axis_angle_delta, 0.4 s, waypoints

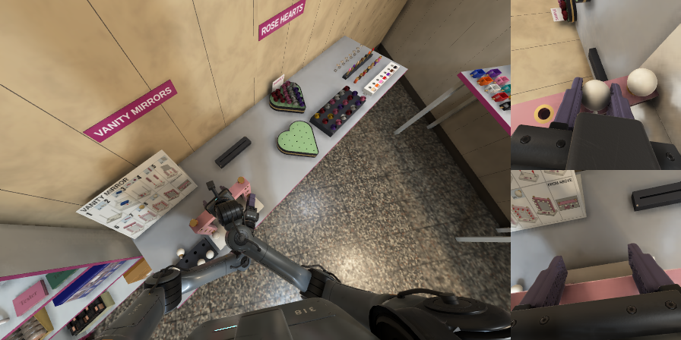R 411 131 279, 51 35 -78, 57 -83 0, 80. L 408 -21 129, 91 -26 -33, -23 35 -91, 35. Base. Head -10 68. Camera 216 -10 988, 37 -6 -93, -17 -98 0

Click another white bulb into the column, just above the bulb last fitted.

right position: -0.3 -0.2 -0.5; rotation: -0.85 0.37 0.38 0.4; gripper: 7.9
left position: -0.3 -0.2 0.0; rotation: 0.29 -0.34 0.90 0.9; gripper: 4.8
base: 0.0 0.0 0.0
head: 0.1 0.0
